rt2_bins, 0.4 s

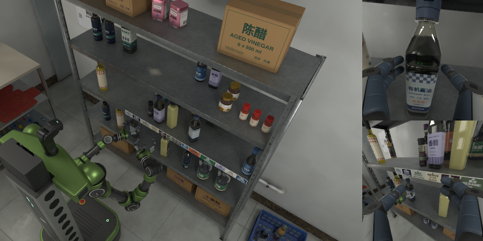R 503 -244 977, 85 51 -9, 51 -86 0, 72, tips 0 -46 145, 12 44 146, -12 44 146. L 723 47 729, 100 3 0, 3 -100 -1, 76, tips 0 47 145, 12 -46 146, -12 -46 146. Base. Camera -380 -951 2442, 59 31 -74, 54 -84 8

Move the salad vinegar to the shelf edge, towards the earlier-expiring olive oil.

0 128 128 128 128 128 128 107 128 128 128 128 128 128 128 128 128 98 128 129 128 128 128 101 128 128 128 128 128 128 128 128 128 128 128 128
